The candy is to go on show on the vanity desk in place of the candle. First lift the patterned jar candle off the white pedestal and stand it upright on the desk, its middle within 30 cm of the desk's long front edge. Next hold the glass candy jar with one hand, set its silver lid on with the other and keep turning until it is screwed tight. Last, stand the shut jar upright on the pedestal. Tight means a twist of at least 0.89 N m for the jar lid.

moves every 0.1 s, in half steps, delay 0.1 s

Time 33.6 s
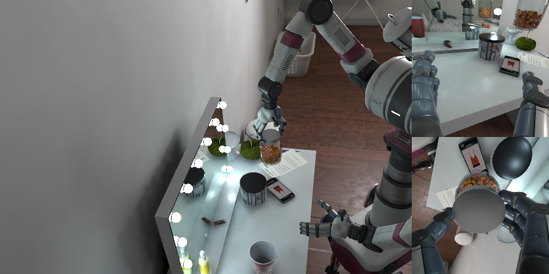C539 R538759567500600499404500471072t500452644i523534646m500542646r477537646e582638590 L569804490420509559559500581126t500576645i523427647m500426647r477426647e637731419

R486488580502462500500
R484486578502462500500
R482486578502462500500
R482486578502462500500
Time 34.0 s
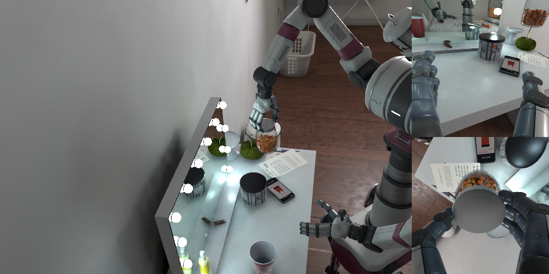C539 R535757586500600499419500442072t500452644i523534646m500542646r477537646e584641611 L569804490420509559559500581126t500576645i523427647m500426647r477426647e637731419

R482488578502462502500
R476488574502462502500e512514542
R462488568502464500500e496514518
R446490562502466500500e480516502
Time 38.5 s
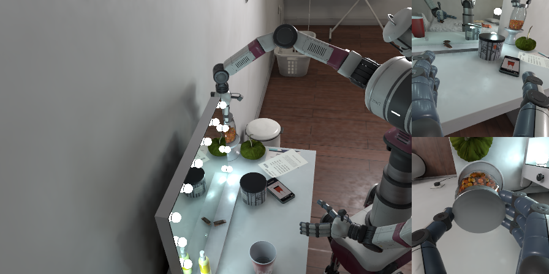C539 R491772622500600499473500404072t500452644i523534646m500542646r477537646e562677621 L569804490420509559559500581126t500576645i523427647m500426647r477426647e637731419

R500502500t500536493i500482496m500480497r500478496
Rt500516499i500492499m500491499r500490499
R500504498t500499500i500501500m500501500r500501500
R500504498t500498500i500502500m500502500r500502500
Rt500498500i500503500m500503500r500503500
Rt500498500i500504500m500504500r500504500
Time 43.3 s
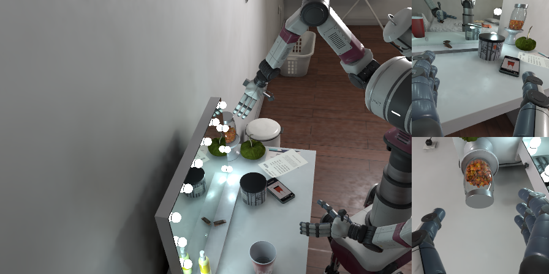C539 R513754616449585514473500404110t500435645i523563647m500563647r477563647e582638588 L569804490420509559559500581126t500576645i523427647m500426647r477426647e637731419

done
